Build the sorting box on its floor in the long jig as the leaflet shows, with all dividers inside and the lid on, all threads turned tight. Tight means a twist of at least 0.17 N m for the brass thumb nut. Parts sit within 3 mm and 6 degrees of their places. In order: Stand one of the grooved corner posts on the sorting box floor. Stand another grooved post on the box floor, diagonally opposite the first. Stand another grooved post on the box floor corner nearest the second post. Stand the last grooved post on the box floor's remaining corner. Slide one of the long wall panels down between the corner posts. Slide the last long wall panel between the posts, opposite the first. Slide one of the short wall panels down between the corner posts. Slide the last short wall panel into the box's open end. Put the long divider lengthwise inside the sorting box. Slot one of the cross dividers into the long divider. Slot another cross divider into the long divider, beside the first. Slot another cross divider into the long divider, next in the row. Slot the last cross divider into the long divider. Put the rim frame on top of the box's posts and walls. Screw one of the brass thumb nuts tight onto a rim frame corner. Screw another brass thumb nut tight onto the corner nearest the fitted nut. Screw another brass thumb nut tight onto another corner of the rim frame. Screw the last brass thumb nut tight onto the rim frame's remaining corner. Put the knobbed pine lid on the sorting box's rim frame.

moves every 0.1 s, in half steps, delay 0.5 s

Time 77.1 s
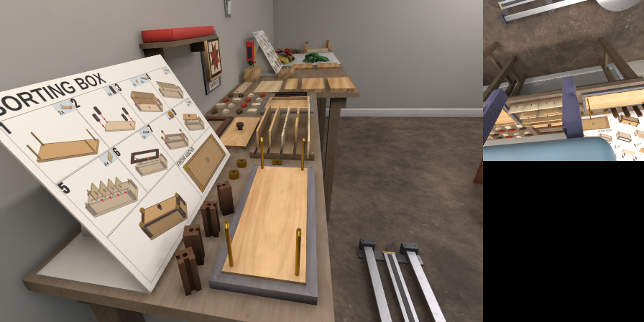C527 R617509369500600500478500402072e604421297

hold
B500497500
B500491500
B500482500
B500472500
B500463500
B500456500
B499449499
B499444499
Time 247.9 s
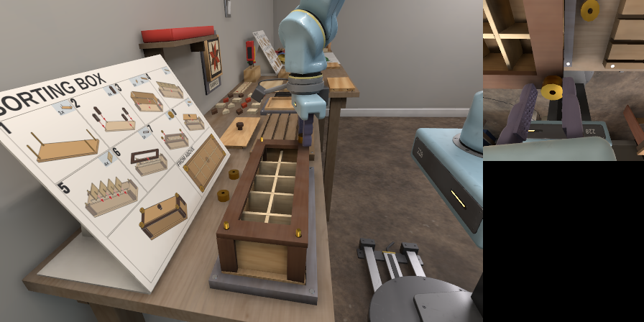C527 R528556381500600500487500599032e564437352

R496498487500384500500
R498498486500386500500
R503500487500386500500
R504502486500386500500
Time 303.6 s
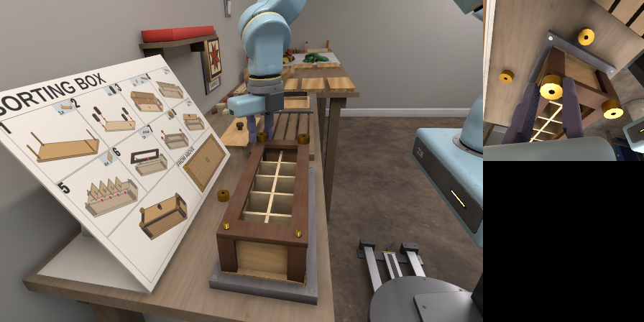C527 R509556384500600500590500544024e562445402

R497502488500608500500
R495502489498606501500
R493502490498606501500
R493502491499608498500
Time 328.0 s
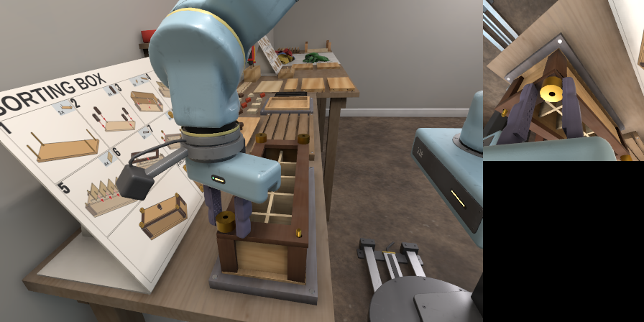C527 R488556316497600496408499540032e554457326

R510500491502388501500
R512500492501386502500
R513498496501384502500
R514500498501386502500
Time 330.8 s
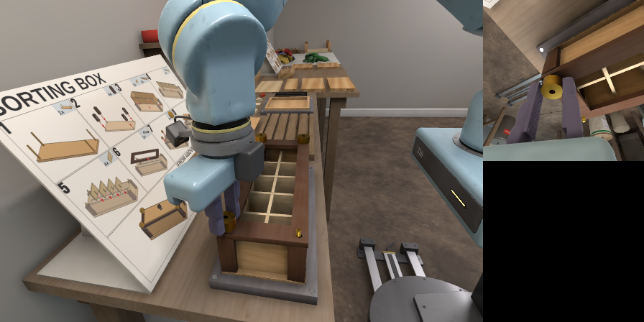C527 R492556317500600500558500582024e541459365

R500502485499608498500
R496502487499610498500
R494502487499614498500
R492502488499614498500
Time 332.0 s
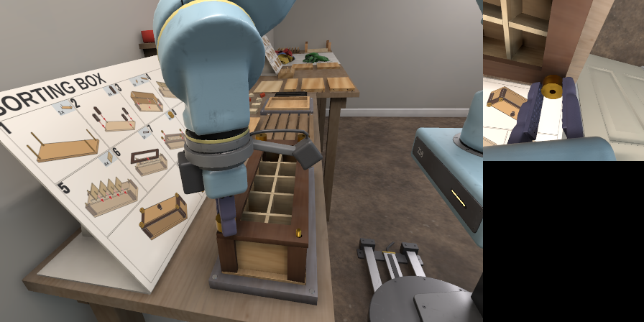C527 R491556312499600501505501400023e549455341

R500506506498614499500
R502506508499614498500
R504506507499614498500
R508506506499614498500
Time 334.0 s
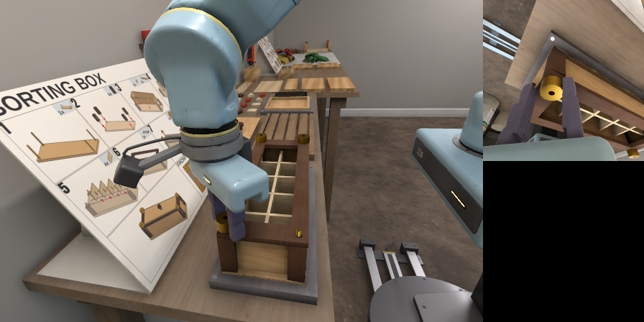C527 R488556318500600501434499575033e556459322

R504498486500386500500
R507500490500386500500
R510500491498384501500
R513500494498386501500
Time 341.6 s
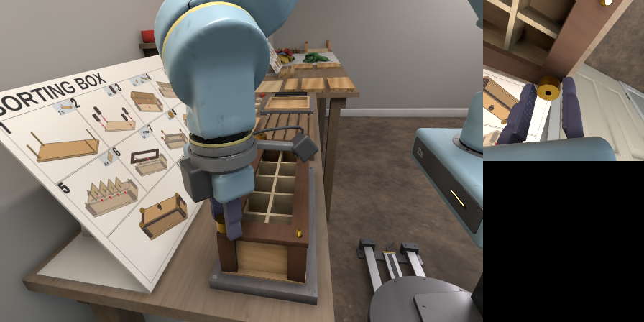C527 R493556312500600500567500426032e546456351

R496500514500396500500
R496500514500398500500e485518542
R490500509500398500500e482524540
R487500506500404500500e483522530
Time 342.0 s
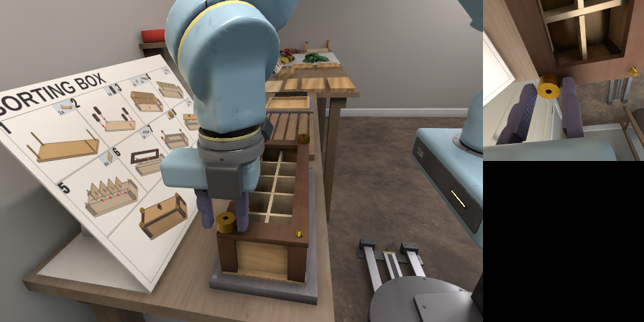C527 R494556315500600500600500502032e544457359

R492500500500436500500e490514517
R496500501500474500500e497504505
hold
hold
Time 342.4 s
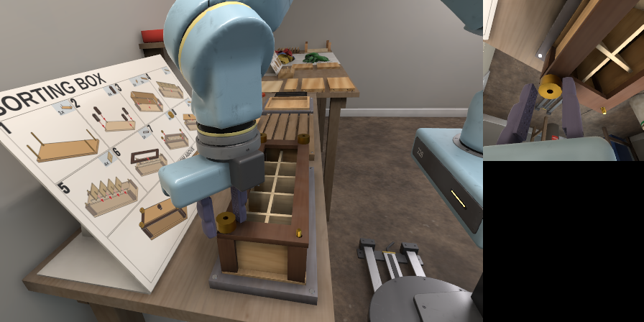C527 R493556317500600500568500573032e540460367

R501500498500512500467
R503500497500528500500
R507502494500560500500e515480471
R508502492500588500500e518476462
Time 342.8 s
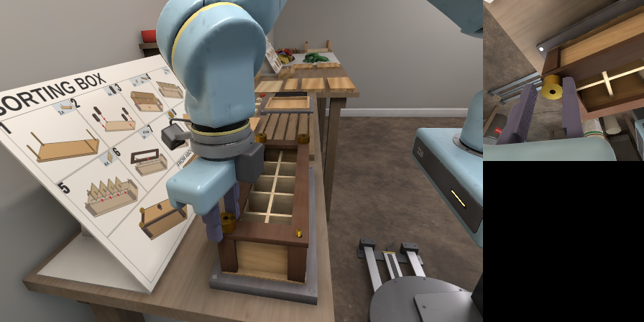C527 R492556317500600500544500590032e539462369

R507502490500602500500
R507502488500606500500
R504502486500608500500
R504502484500608500500
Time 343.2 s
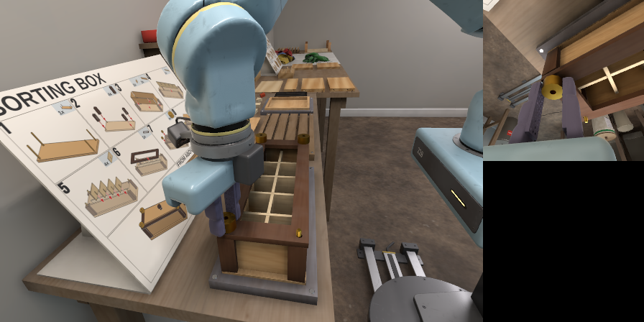C527 R493556317500600500564500577023e540460366

R500502485500608500500
R498502486499610498500
R496502487499612498500
R494502487499614498500
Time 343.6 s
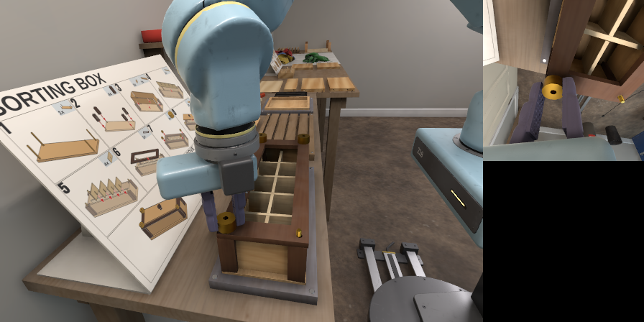C527 R493556315500600500600500508022e544457358

R492502488499612498500
R491502490498612499500
R492504492498612499500
R490504494499612498500
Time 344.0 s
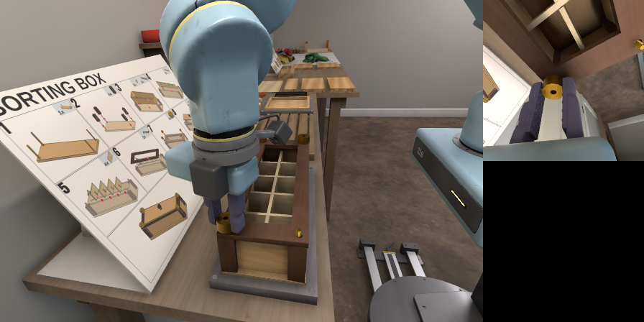C527 R493556313500600500572500430022e546455350

R491504498499612498500
R492504500498614499500
R494504502498614499500
R497504503499614498500
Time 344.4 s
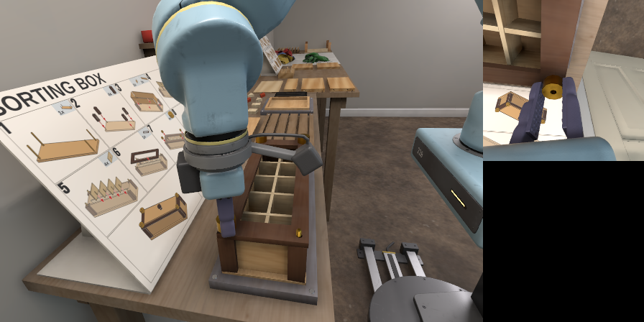C527 R490556312500600501494501400022e549455342

R499506504499612498500
R502506506499614498500
R504506505499614498500
R506506507499614498500
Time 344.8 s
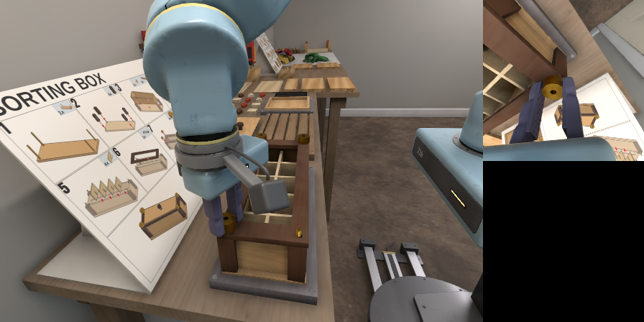C527 R488556314500600501420500440022e551456334

R509508504499612498500
R511508503499614498500
R511508501498584499500
R508508498498538499500
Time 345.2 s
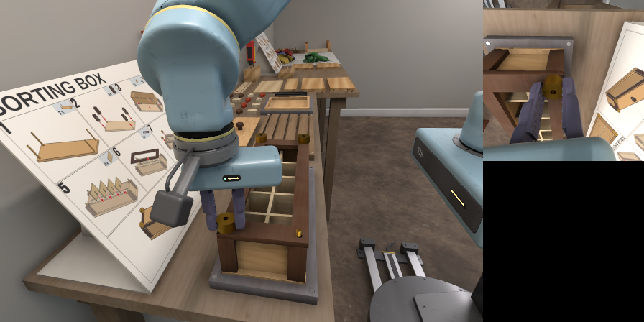C527 R488556316499600501402499522022e554457327

hold
hold
R503508497499500498510
R502508499499492498500
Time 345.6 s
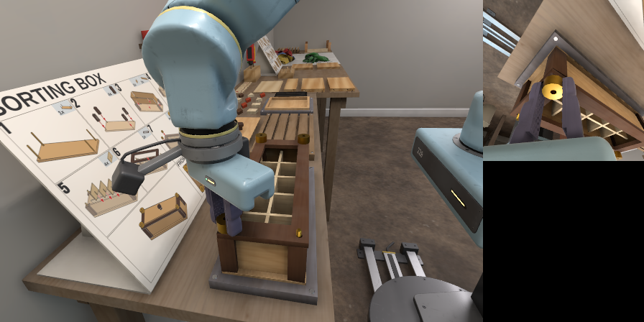C527 R489556318499600501445499584022e557459319

R497506497498450499500
R493502490498408499500
R492502486500388500500
R494500485500384500500
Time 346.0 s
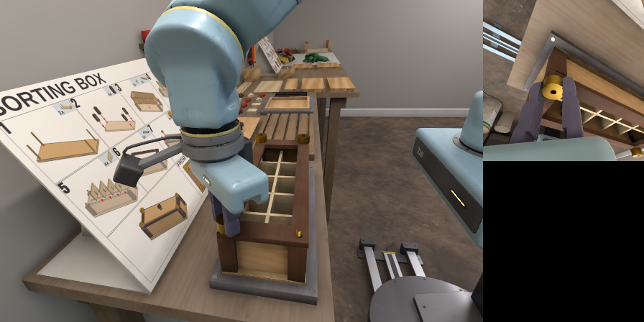C527 R489556318499600501448499586022e557459319

R498500486498384501500
R500500485498384501500
R503498487500384500500
R504498486501384502500e486494539
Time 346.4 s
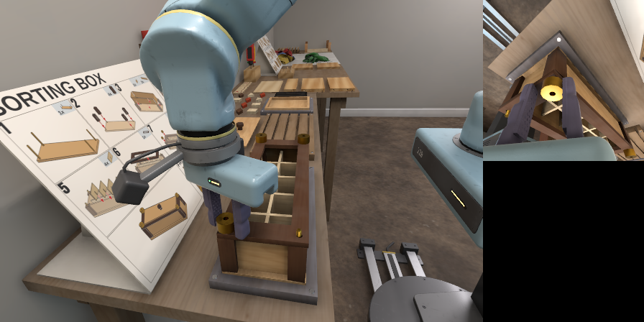C527 R487556316500600500410499543032e554458324

R509500489501386502500
R512500492500386500500
R513500494500386500500
R513500496500386500500
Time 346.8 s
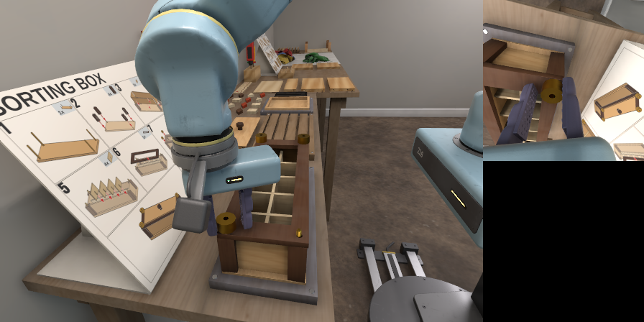C527 R488556313500600500410500457032e551457332

R515498500500386500500
R514500504501386502500
R512500507499386502500
R511500509500386500500
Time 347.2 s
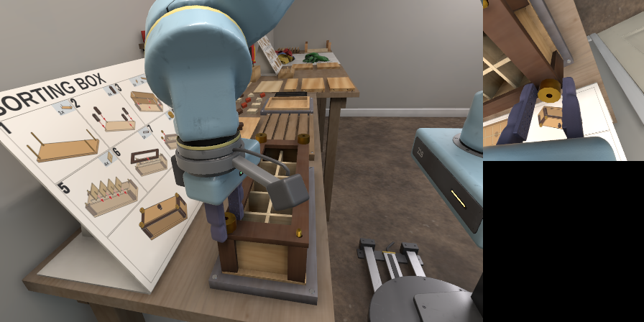C527 R490557311500600500475500403032e549456340

R508498512500386500500
R506500515500386500500
R504500515500388500500
R500500515500390500500
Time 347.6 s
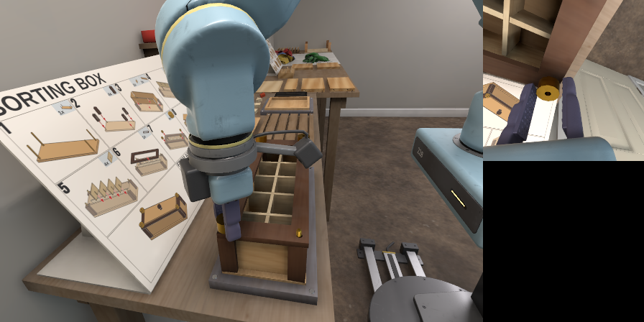C527 R493557312500600500559500419032e547455348

R497500513500392500500
R496500514500396500500
R493500510500398500500e484520540
R489500505500400500500e480526539
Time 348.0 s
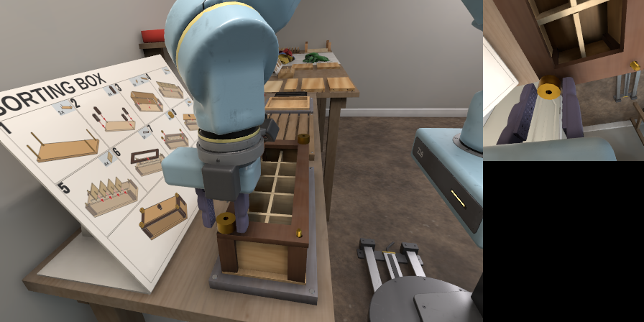C527 R495556314500600500600500493032e544456357

R488500503500420500500
R494500502498460501500
R498500499498490501500
hold
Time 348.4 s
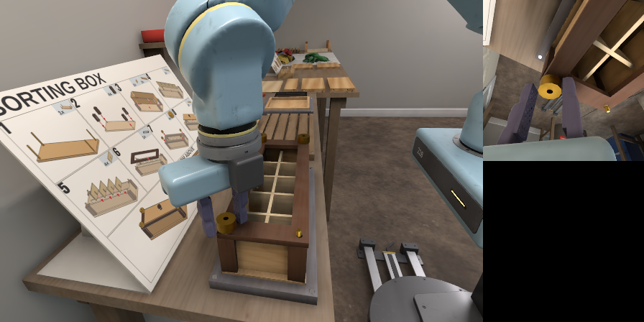C527 R494556317500600500574500567032e541459365

hold
R499500498500512500468
R501502498500528500500
R505502495500560500500e514482467
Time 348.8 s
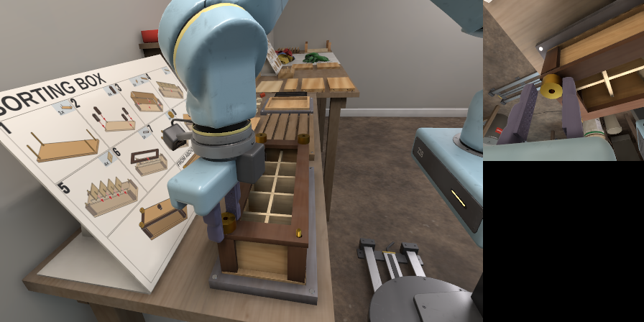C527 R492556317500600500544500590032e539462368

R506502490500588500500
R505502488500602500500
R505502488500606500500
R503502487500608500500
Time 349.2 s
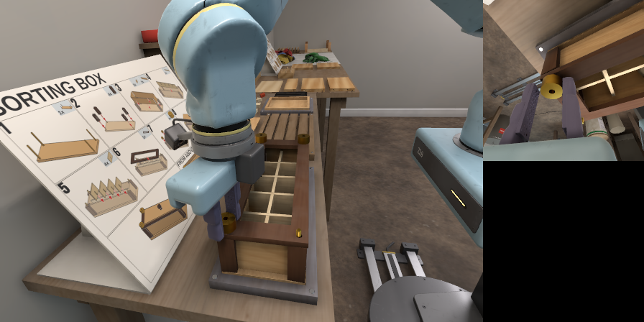C527 R492556317500600500552500585024e540461368

R503502487500608500500
R500502485499608498500
R498502486499608498500
R497504488499606498500
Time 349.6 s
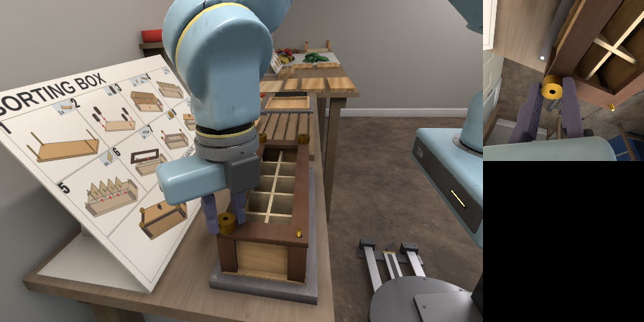C527 R494556316500600500596500528023e543457359

R495504489499606498500
R493504490499608498500
R493504491499608498500
R492504494499608498500
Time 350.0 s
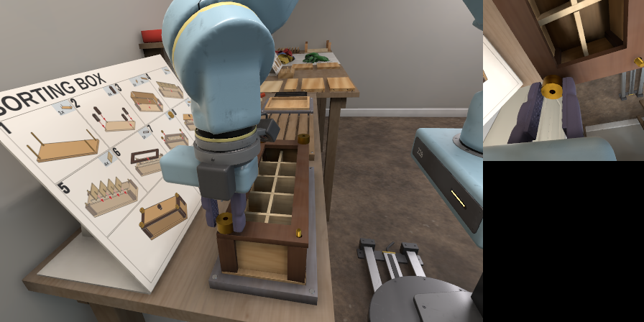C527 R493556313500600500586501448023e546455351

R493504496498608499500
R493504498498610499500
R494506500498608499500
R496506501498608499500
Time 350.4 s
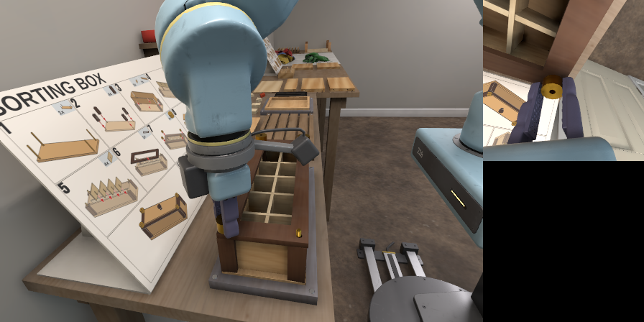C527 R491556312499600501521501402023e548455343

R497506503498610499500
R499506504498610499500
R501506504498608499500
R504506505499610498500
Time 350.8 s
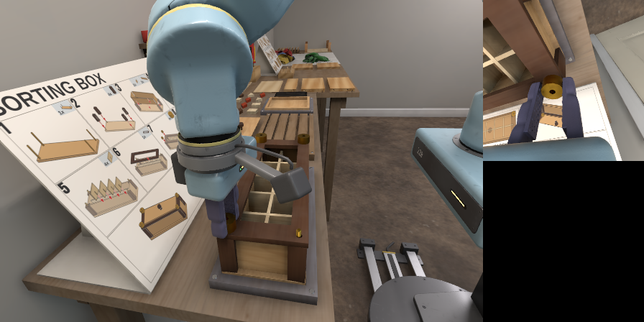C527 R489556313499600501443500418023e550456336

R505508505499608498500
R507508504499608498500
R509508502499606496500
R510508499497592497500
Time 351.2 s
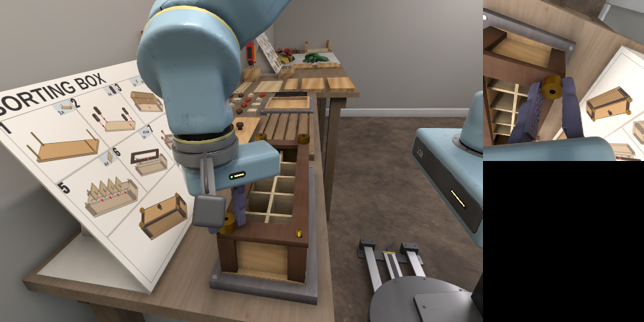C527 R487556315499600501401499486023e553457329

R510508497498574499500
R507508496499544498500
hold
R504508493
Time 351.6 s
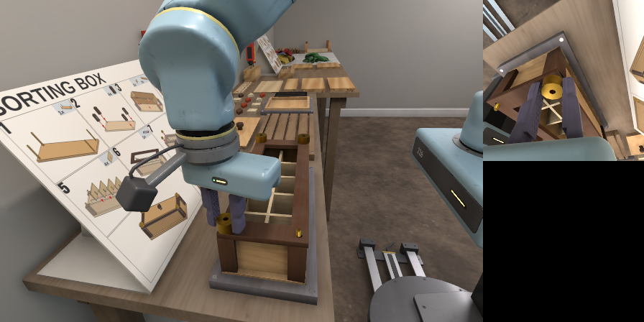C527 R488556317499600501422499562023e556459321

hold
R504508493499502498500
R507508494499526498500
R509508495499550498500
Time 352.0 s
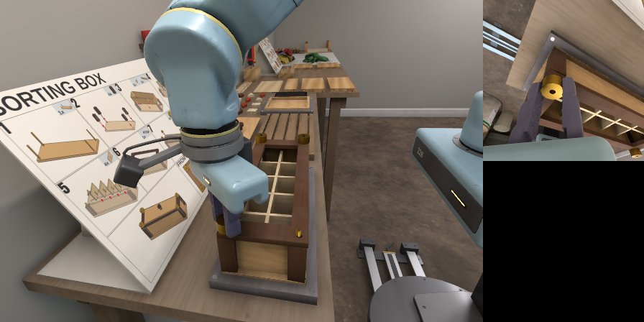C527 R489556318499600501448499586023e557460317

R509508493499540498500
hold
hold
R509508493499528498500
R510510493499554498500
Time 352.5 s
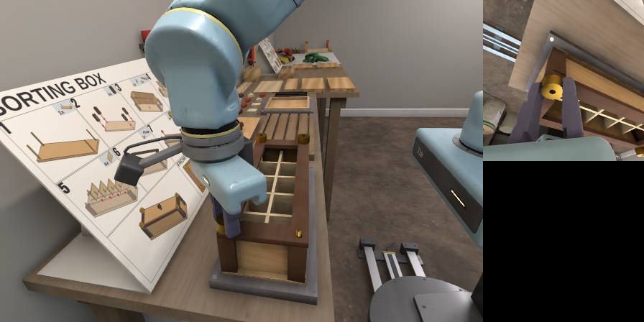C527 R489556318499600501460499592023e558461315

R509510493499540498500
hold
hold
R508510492499528496500
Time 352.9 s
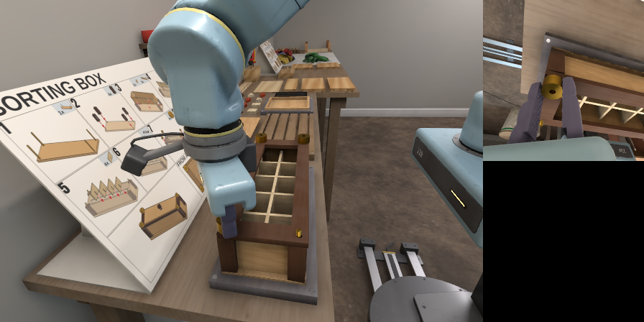C527 R489556318499600501475499597023e559461314

R510510493499552496500e511526466
R508510492499538498500e510524468
R506510492e504512484
R504510493499502498500
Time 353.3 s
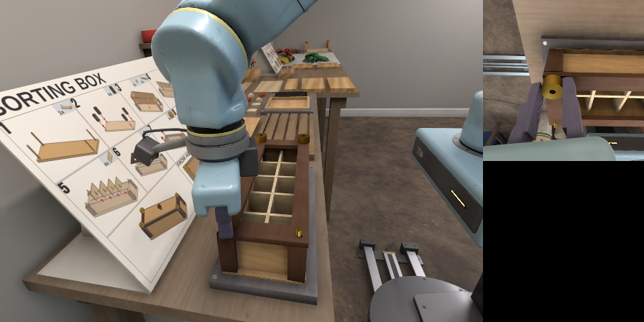C527 R490556319499600501498499600023e560462311

hold
R504510493499500498510
R505510496499500498509
R503508497498492499500
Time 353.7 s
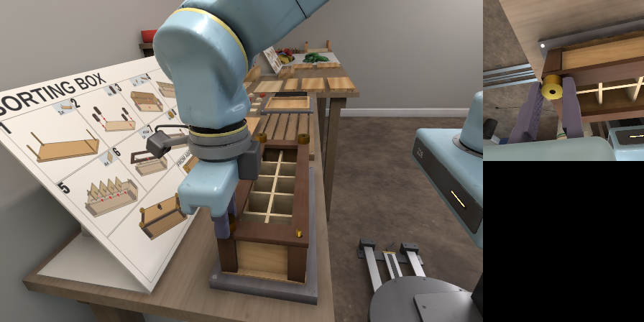C527 R491556318499600501523500597023e562466307

R498504499498454501500
R491504498500412500500
R484504496500394500500
R484504494498390501500
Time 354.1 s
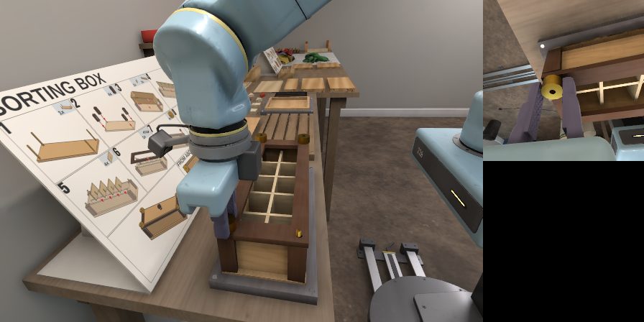C527 R491556318500600501524499597029e562466307

R487502489496392501500
R488502487498390501500
R492502486498392501500
R494500485498392501500
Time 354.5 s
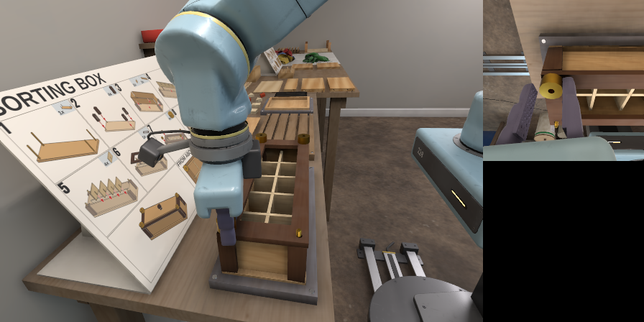C527 R490556319500600501480499598033e559463313

R498500484498392501500
R500500485501392502500
R506500490501392502500
R509500493500400500500
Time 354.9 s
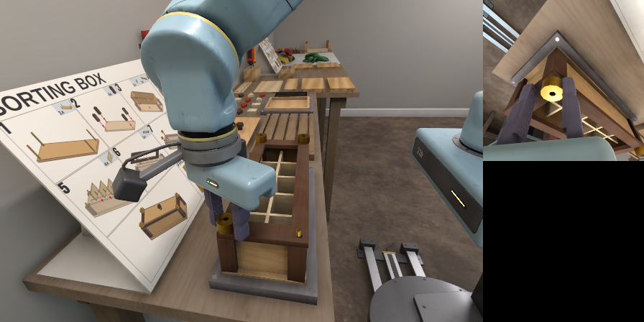C527 R488557317500600500415500552033e555460321

R505500496500438500500
hold
R502500499500498500500
hold
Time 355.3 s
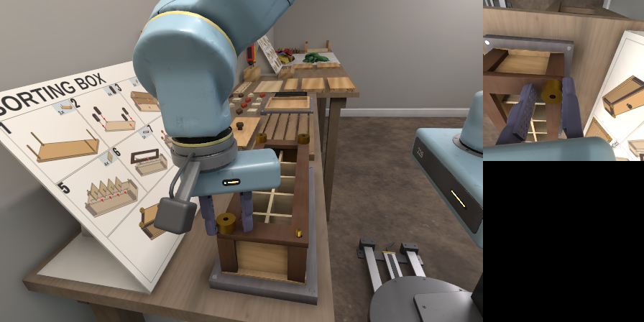C527 R487557313500600500404500473033e553458328

R500500500500502500467
R497498503500512500500
R495496505500528500500
R496498509499564498500
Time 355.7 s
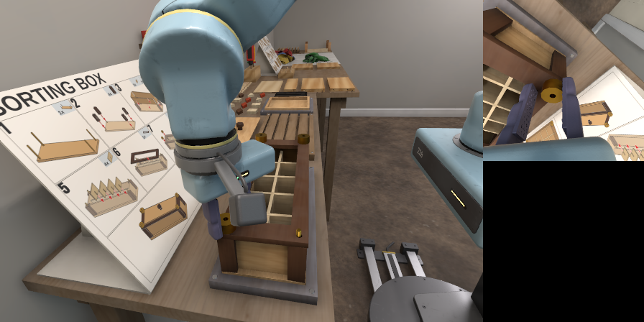C527 R488557313500600500421500439033e552457331

R497498511499598498500
R499500513502614499500
R501500512501616498500
R505500511501616498500
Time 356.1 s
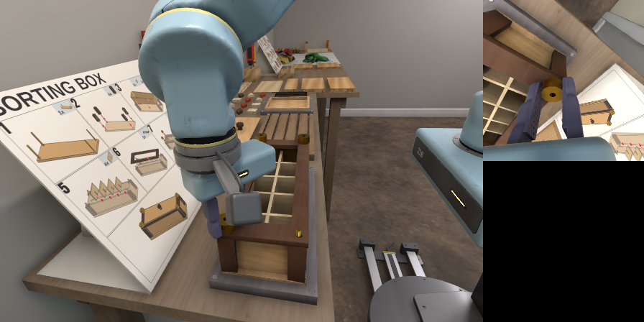C527 R488556313500600500415500447023e552457330

R507500510501614498500
R508502508501596498500
R508502506501570496500
R507502502499538496500
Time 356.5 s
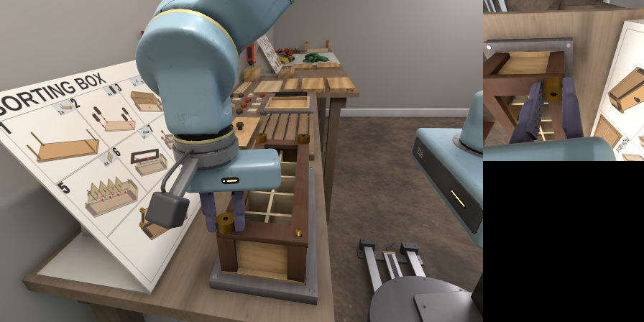C527 R487556316499600500403500525022e555459323

R504502501499512498500
hold
hold
R506502500499528498500
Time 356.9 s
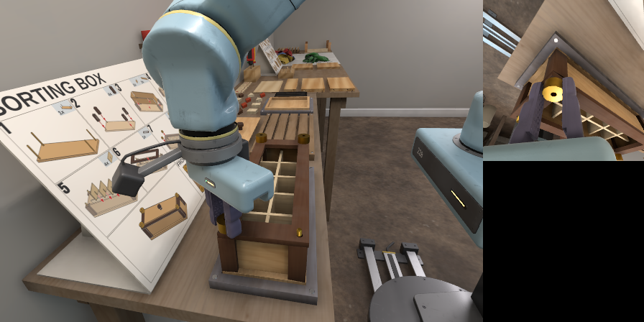C527 R488556318499600500444499583022e558461316

R509502502499552496500
R508502500499538496500
hold
hold
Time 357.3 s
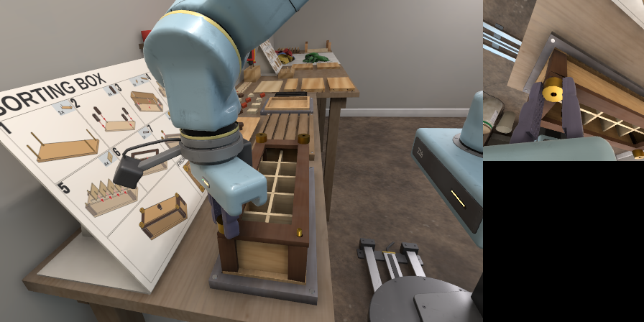C527 R488556318499600500449499586022e558462315

R508502498499526498500
R510502499499552496500
R510502497499538496500
hold
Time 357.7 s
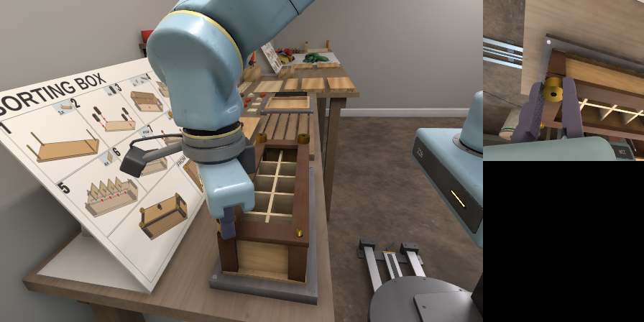C527 R489556318499600500473499596022e559463312

R505502496
hold
R505502496499502498500
R508502498499526496500
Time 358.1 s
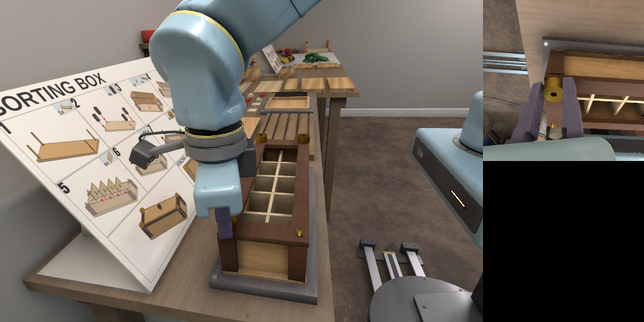C527 R490556318499600500498500600022e561464309

R512502497499548496500
R509502495499536498500
hold
hold
R506502498499500498510
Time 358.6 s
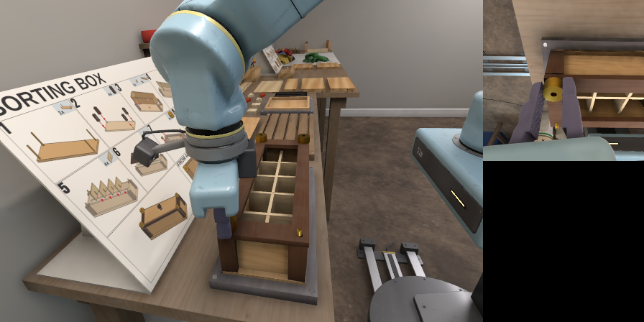C527 R490556319499600500503500600022e561465308

R507502502499492498500
R499502502499450498500
R488500501498408501500
R485500498498392501500
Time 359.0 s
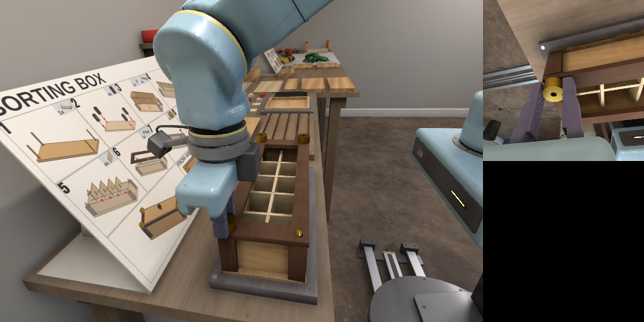C527 R490556319499600500524500597022e562466306

R486500496500388500500
R488500493500388500500
R489498491498386501500
R492498488498388501500
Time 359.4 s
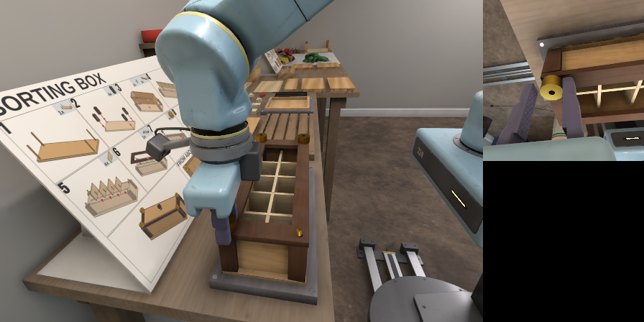C527 R490556319500600500499500600032e560464311

R494498487499388502500
R496498487499388502500
R501498487500390500500
R507500488500390500500
